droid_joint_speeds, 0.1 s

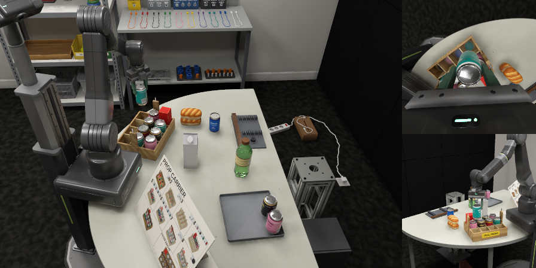R joints -99 31 93 0 57 -46, 53 456 246, 0 -1 -100, 57 82 -1, 57. Torso joints 478. Base. Camera 649 -879 1184, -15 74 -65, 98 22 2

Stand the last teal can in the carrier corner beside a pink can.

[-0.02, 0.17, 0.04, 0.00, -0.21, 0.02, 0.57, 0.001, 0.000, 0.000, 0.00]
